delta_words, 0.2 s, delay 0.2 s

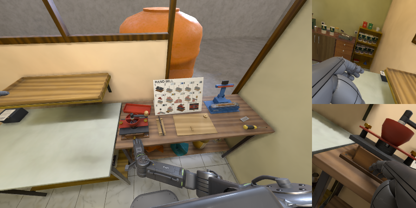R -141 724 264, -29 93 21, -17 -27 95, 81, tips 12 -26 94, 18 105 94, 3 105 96, -11 105 93, -24 101 75. L -467 187 199, -36 56 74, 90 0 44, 81, tips 13 10 103, 18 -89 104, 3 -89 105, -11 -90 102, -24 -88 86. Base. Head -9 46. Camera 737, 0 72 70, 100 0 0

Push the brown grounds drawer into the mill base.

R right 44 up 39 near 36 tipnear 5 ccw 5 tipleft 8t500499499i500499501m500500499r500500501l500500500 L right 0 tipaway 0 B500500500
